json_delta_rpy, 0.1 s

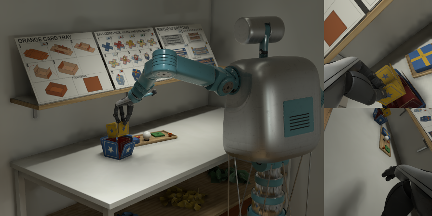R 416 -241 124, 14 -12 -98, 43 90 -5, 96, tips 15 -27 114, 21 121 115, 4 121 115. L 418 506 166, 8 4 -100, -89 -44 -9, 0, tips 15 -40 124, 22 -50 126, 4 -54 124. Base. Camera -1413 1514 740, 81 -54 -24, -55 -83 1

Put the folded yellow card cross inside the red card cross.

{"left": {"position": {"x": 0.3, "y": 0.2, "z": -2.0}, "rotation": {"roll": 0.3, "pitch": -0.8, "yaw": 1.5}}}
